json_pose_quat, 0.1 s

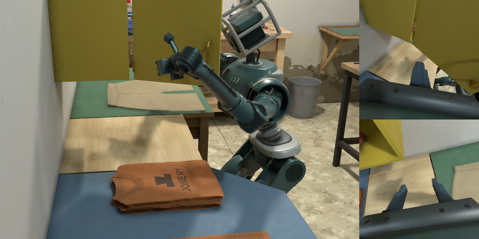R 420 -235 1142, 69 -9 -72, -12 -99 0, 60. L 476 302 1214, 12 -91 -38, -99 -14 3, 0. Base. Camera 850 1780 1622, -26 -90 -36, -96 27 1
{"right": {"position": [0.420, -0.235, 1.142], "rotation": [0.023, 0.925, -0.056, 0.376], "gripper": 0.060}, "left": {"position": [0.476, 0.302, 1.214], "rotation": [0.371, 0.634, -0.539, 0.412], "gripper": 0.000}, "base": [0.000, 0.000, 0.000]}

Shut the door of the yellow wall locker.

{"right": {"position": [0.411, -0.279, 1.121], "rotation": [0.022, 0.930, -0.056, 0.364], "gripper": 0.063}, "left": {"position": [0.470, 0.275, 1.251], "rotation": [0.399, 0.598, -0.556, 0.416]}}
